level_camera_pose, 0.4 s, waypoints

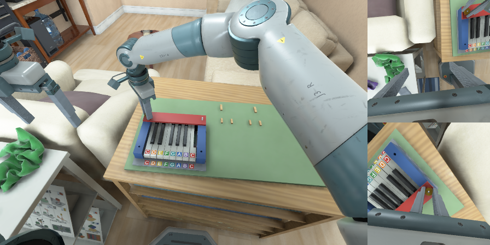R -148 505 464, 1 100 0, -56 0 83, 22. L -364 349 298, 0 100 0, 100 0 -9, 128. Base. Camera 585, 0 77 64, 100 0 0
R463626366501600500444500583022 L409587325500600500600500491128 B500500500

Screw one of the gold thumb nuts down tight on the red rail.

R463626366501600500451500587016
